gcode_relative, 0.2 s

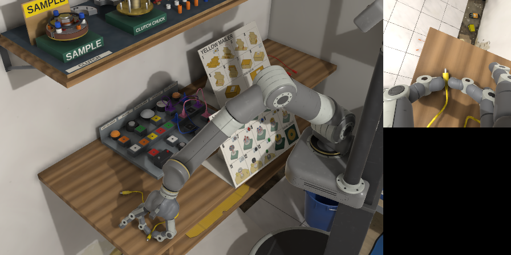R 485 540 872, 22 38 -90, 97 0 24, 5, tips 0 -17 157, 30 94 177, 0 12 161, -30 94 176. Base. Camera -122 1311 2116, 39 -68 -63, -87 -49 -1

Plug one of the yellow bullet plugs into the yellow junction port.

G91 G1 X0.5 Y-0.6 Z1.5 A0.0 B0.0 C0.0 S13.6
M100 (thumb) 0.0 -3.4 -0.1
M100 (middle) 0.0 3.5 -0.1
